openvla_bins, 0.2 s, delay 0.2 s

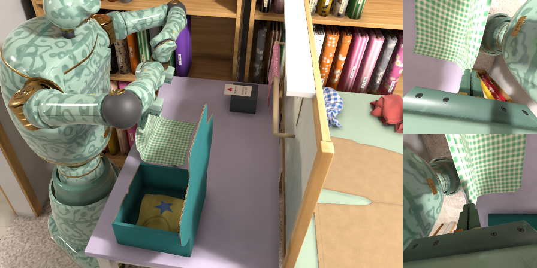R -206 -32 1226, -24 72 65, 96 27 6, 2. L -181 -160 1368, -24 72 65, -96 -26 -7, 3. Base. Camera 944, 0 -75 -66

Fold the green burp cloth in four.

128 130 130 128 128 128 9 128 130 130 128 128 128 11 128 128 128
